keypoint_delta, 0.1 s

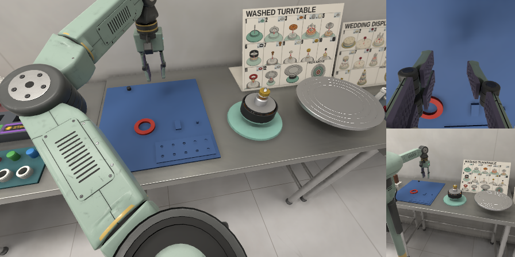R -136 368 570, 0 100 -1, 99 0 12, 40. Base. Head -10 50. Camera 485, 0 77 64, 100 0 0

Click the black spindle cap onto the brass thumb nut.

R448510516501500495499500509 B500500500 E500499
